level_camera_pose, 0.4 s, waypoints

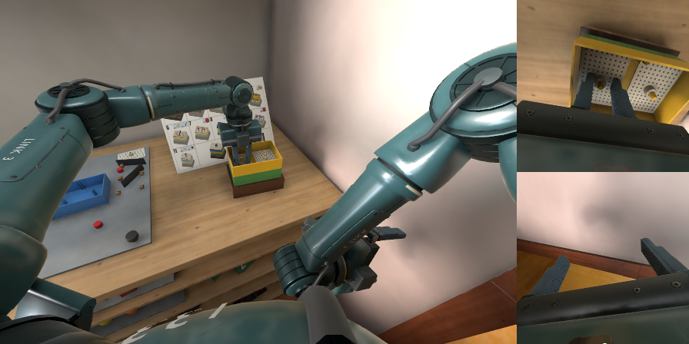R 249 395 184, 91 33 25, 24 -91 33, 110. L -49 386 485, 1 100 -1, 96 0 27, 26. Base. Camera 487, 0 67 74, 100 0 0
R562599296591533525524409533110 L488596371501600499596500527026 B500500500

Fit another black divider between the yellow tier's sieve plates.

L487585371501600499596500527026
